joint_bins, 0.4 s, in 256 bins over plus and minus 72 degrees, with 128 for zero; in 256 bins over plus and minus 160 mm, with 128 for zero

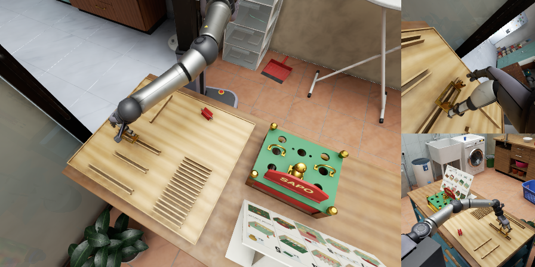R joints 104 84 -87 50 42 -65 76, -196 -661 87, 0 0 -100, -96 27 0, 78, tips 12 -6 104, 20 85 106, 5 84 105, -8 34 55. Torso joints 745. Base. Camera 202 -961 748, -14 46 -88, 97 24 -3

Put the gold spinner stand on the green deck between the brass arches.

128 127 128 130 128 129 128 249 128 128 128 128 128 128 128 128 128 128 128 128 128 128 128 128
